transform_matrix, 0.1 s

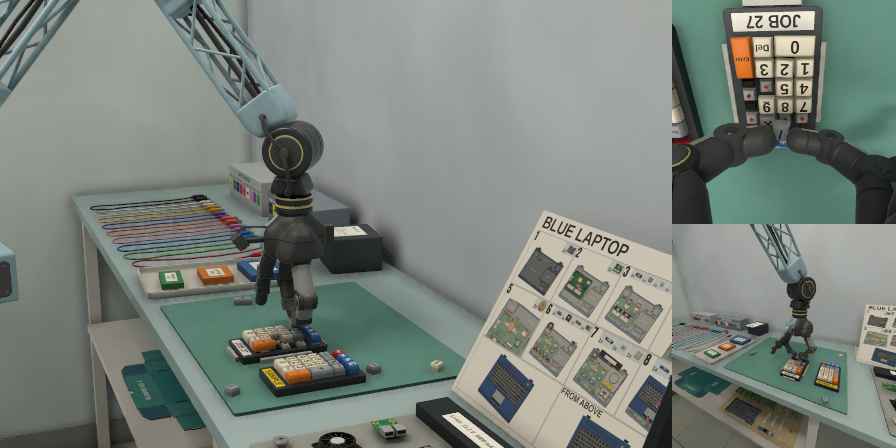R 548 -340 53, -1 0 -100, 28 96 0, 8, tips 0 -19 158, 30 111 167, 0 12 160, -30 114 166. Camera -206 -1581 561, 54 81 -24, 83 -56 -1
matrix: -0.960 0.281 -0.006 0.548 0.281 0.960 0.002 -0.340 0.006 0.000 -1.000 0.053; gripper: 0.008; thumb: 0.000 -0.019 0.158; index: 0.030 0.111 0.167; middle: 0.000 0.012 0.160; ring: -0.030 0.114 0.166

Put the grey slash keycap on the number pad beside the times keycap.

matrix: -0.977 0.214 -0.006 0.547 0.214 0.977 0.001 -0.336 0.007 0.000 -1.000 0.050; gripper: 0.004; thumb: 0.000 -0.018 0.157; middle: 0.000 0.010 0.159; ring: -0.030 0.116 0.165
